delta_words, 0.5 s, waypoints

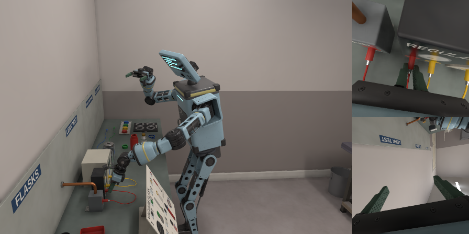R -291 378 1956, -37 7 -93, 93 11 -36, 110. L -357 918 1360, -42 91 -5, -11 1 99, 13. Base. Camera 1776, 1 32 95, 100 -2 0

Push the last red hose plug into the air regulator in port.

R left 4 down 2 tipaway 0 L left 1 up 2 away 1 tipaway 0 close 13 B500500499
